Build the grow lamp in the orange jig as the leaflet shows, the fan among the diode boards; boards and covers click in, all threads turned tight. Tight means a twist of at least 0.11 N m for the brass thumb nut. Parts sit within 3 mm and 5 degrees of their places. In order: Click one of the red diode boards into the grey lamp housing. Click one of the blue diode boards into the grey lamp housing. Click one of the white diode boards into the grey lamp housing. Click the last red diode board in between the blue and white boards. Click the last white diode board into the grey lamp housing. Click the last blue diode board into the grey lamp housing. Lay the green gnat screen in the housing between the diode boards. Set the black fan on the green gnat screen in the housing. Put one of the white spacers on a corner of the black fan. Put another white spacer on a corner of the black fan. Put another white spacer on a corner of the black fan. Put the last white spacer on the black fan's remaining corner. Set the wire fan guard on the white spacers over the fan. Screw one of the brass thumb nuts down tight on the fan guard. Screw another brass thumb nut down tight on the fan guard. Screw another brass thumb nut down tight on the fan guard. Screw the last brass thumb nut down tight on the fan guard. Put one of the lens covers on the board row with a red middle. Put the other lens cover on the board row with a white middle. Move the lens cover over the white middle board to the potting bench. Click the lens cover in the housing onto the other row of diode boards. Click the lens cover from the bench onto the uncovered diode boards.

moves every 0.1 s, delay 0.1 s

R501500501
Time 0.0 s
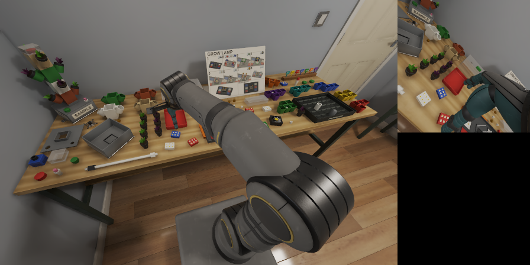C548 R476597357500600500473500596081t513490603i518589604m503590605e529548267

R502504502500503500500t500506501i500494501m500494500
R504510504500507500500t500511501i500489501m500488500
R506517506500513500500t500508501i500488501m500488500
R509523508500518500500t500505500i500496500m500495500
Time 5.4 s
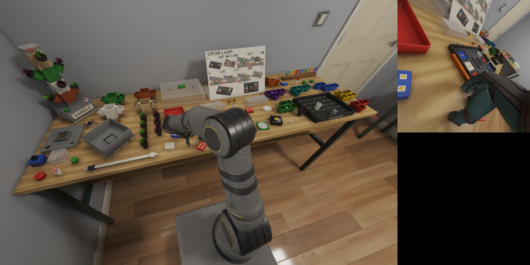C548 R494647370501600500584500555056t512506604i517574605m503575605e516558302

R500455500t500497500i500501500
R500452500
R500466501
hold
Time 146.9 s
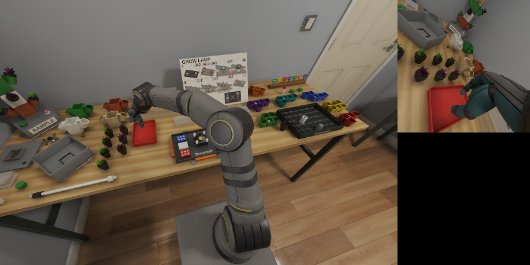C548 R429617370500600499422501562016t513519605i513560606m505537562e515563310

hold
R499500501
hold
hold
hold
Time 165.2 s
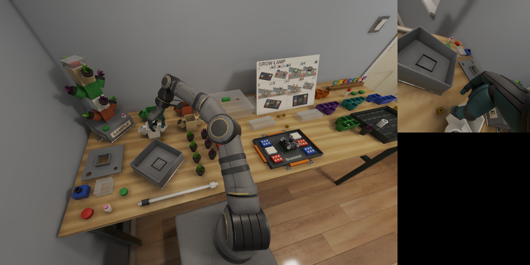C548 R451627372501600499419500442019t513518604i513561606m506537563e519585329

hold
hold
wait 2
R502499500
hold
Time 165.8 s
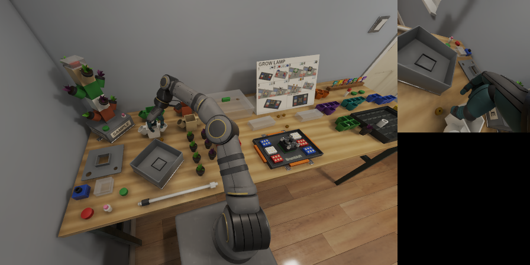C548 R451627372500600499419500442019t513518604i513561606m506537563e519585329

hold
hold
R502509503
R503520506501501501500
R503533505
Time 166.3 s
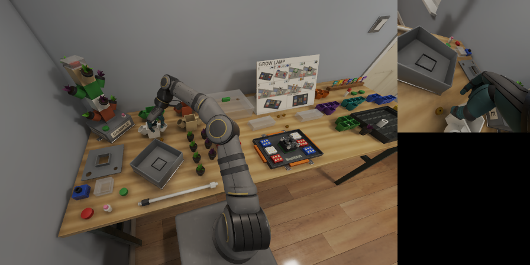C548 R451629372500600500419500442019t513518604i513561606m506537563e520586330

R502539503
R501538501
R500532500
R501523500
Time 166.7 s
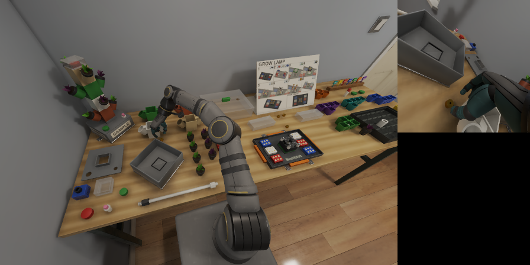C548 R452642373500600500418500442019t513518604i513561606m506537563e522590331

R501516500
R501509500
hold
hold
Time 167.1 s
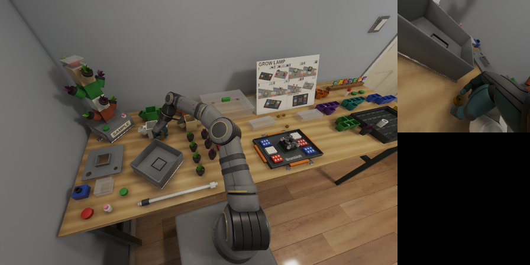C548 R452648373500600500418500442019t513518604i513561606m506537563e522591332

hold
Rt500503500i500496500
Rt500505500i500494500
Ri500494500
Rt500504500i500494500
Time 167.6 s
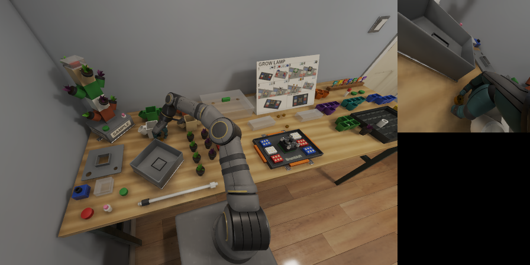C548 R452648373500600500418500442013t513521604i513556606m506537563e522591332

Rt500504500i500494500
Ri500494500
Rt499504500i500495500
Rt500501500i501496499
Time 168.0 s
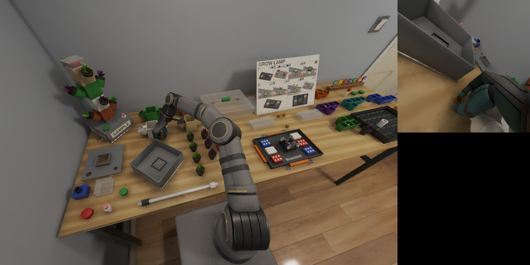C548 R452648373500600500418500442007t513524605i513551606m506537563e522591332

Rt500505498i501493497m500500499
Rt501510497i502490496m500500497
Rt501512496i502489496
Rt501512497m500500497
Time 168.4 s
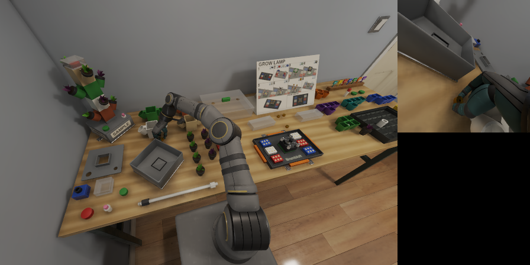C548 R452648373500600500418500442006t513524604i514549605m506537560e522591332

Rm500500497
hold
Rm500500497
hold
R500497500
R500485500m500500498
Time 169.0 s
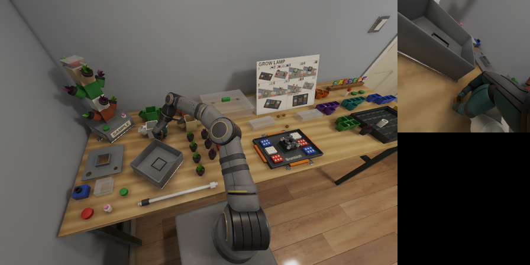C548 R452648373500600500418500442006t513525604i514549605m506537557e522591332

R500470500
R501454500
R501444500t502510497m500500498
R501439500
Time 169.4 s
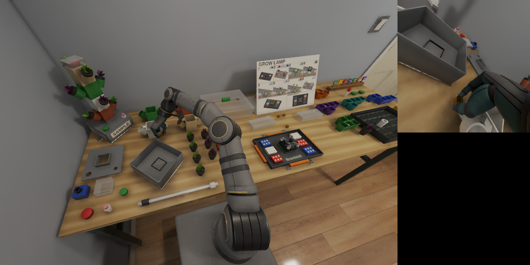C548 R452639373500600500418500443006t513525604i514549605m506537555e521588331

R500438498
R498440490500499500500
R494445479500498500500
R484455469500496500500
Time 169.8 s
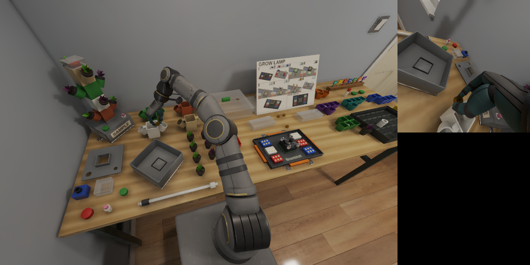C548 R451614371499600501419500442006t514525604i514549605m506537553e516581326

R474467462499494500500
R466481456499492500500e488491490
R465491452500492500500
R466497451500492500500
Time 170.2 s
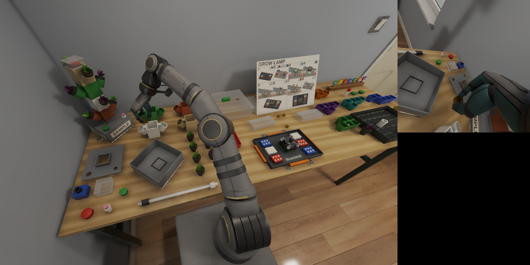C548 R443604359500600500422500437006t514525604i514549605m506537553e513577323

R468499451500492500500
R473500457499493500500
R479500466500495500500
R488499481
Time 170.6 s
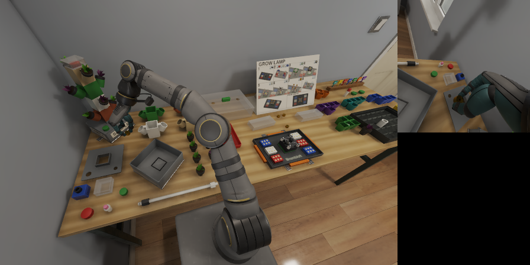C548 R430603340500600500430500429006t514525604i514549605m506537553e510573318

R495499492500499501500
hold
hold
hold
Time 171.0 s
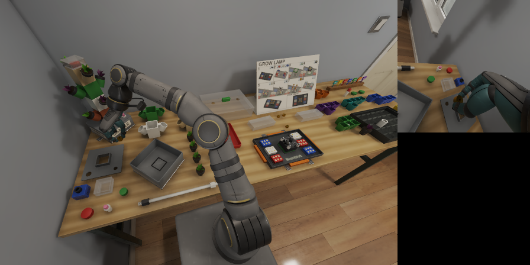C548 R428603337500600501431500428006t514525604i514549605m506537553e509573318

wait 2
B500497500
B499491500
B498484500
B497477500
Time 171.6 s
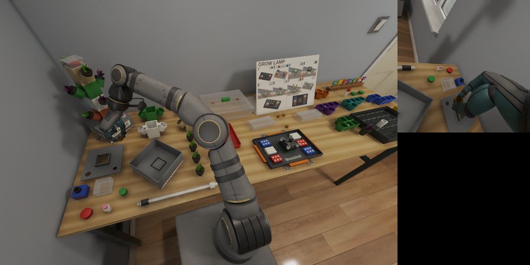C548 R428603337500600500431500428006t514525604i514549605m506537553e511573318

B497471499
B497465499
B496459500
B495453500
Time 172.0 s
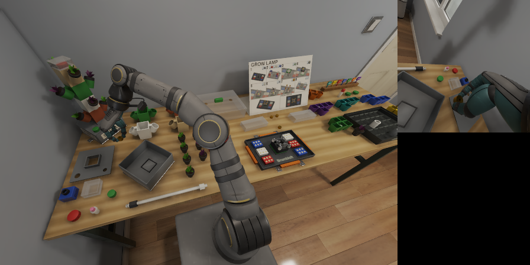C548 R428603337500600500431500428006t514525604i514549605m506537553e510573318

B495448499
B494443499
B494439499
B493436500
